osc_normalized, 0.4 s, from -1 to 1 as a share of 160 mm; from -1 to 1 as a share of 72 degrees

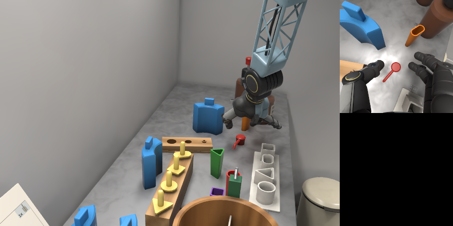R 560 -265 86, 9 -57 -82, -97 -23 5, 64, tips 0 -45 176, 30 54 178, 0 43 178, -30 125 156. Base. Camera 707 830 623, 10 -90 -42, -99 -11 1

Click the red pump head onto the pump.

[-0.004, 0.005, -0.057, 0.000, 0.000, 0.004, 0.16, 0.000, 0.000, 0.000, 0.000, 0.000, 0.000, 0.000, 0.000, 0.000, 0.000, 0.000, 0.000, 0.000, 0.000, 0.000]
